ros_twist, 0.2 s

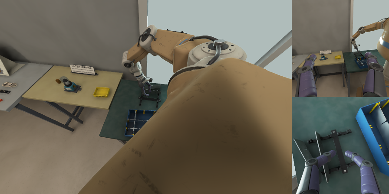R 276 -460 89, -45 -3 -89, -9 100 2, 24, tips 0 -21 146, 0 20 147. L 343 357 503, 33 -94 -7, -94 -33 -3, 126, tips 0 75 146, 0 -74 147. Base. Head -58 56. Camera 53 -59 709, 30 -48 -83, -85 -53 0

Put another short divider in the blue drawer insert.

right_twist: {linear: {x: 0.018, y: -0.137, z: -0.001}, angular: {x: -0.01, y: -0.09, z: 0.66}}
right_gripper: {position: 0.025}
right_thumb: {thumb_x: 0.000, thumb_y: 0.000, thumb_z: 0.000}
right_index: {index_x: 0.000, index_y: 0.000, index_z: 0.000}
left_twist: {linear: {x: 0.000, y: 0.000, z: 0.000}, angular: {x: 0.00, y: 0.00, z: 0.00}}
left_gripper: {position: 0.126}
left_thumb: {thumb_x: 0.000, thumb_y: 0.000, thumb_z: 0.000}
left_index: {index_x: 0.000, index_y: 0.000, index_z: 0.000}
cmd_vel: {linear: {x: 0.000, y: 0.000}, angular: {z: 0.00}}
head: {pan: 0.00, tilt: 0.00}
